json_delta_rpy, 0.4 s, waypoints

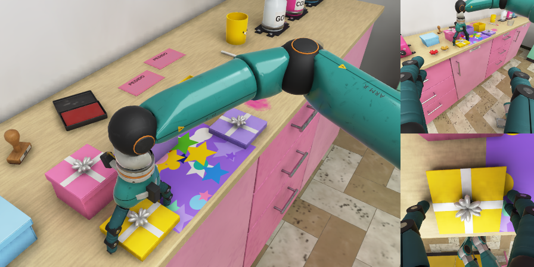R 532 -446 21, 7 -8 -99, -71 -71 0, 121, tips 0 -70 146, 12 69 147, -12 69 147. L 427 103 223, 9 -96 -26, -99 -7 -7, 126, tips 0 75 145, 12 -74 147, -12 -74 147. Camera 482 -20 584, -12 -75 -65, -99 16 0

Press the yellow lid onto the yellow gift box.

{"right": {"position": {"x": -0.8, "y": -0.2, "z": -1.0}, "rotation": {"roll": -0.1, "pitch": -0.1, "yaw": 0.0}, "grip": 0.76, "thumb": {"thumb_x": 0.0, "thumb_y": 12.9, "thumb_z": 0.2}, "index": {"index_x": 0.0, "index_y": -12.0, "index_z": 0.0}, "middle": {"middle_x": 0.0, "middle_y": -12.0, "middle_z": 0.0}}}
